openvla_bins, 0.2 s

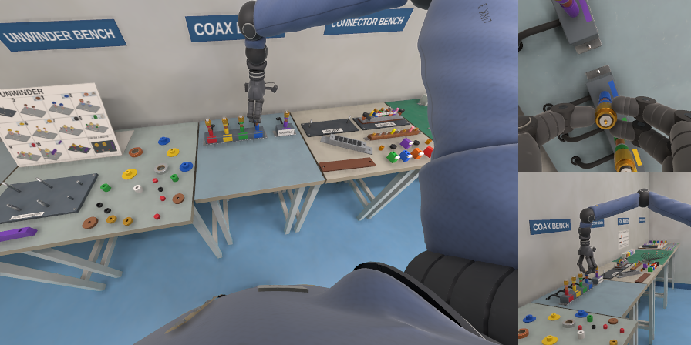R -9 -255 809, 0 65 76, -22 74 -63, 15, tips 0 -21 158, 15 17 160, -15 17 160. Base. Camera 561, 0 -64 -77

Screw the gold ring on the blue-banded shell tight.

129 128 128 129 178 186 1 128 128 128 128 128 128 128 128 128 128 128 128
